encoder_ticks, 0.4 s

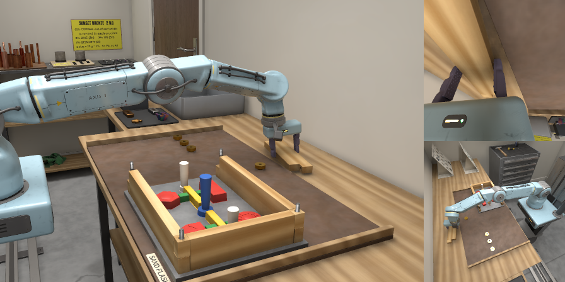R joints 4 77 15 29 -40 81 -96, 809 -8 23, 11 -2 -99, -97 21 -12, 60. Torso joints 517. Base. Camera 161 -979 445, 39 86 -32, 91 -41 1
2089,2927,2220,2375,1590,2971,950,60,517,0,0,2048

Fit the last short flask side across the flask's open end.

2048,2790,2180,2572,1587,2918,1132,50,517,0,0,2048
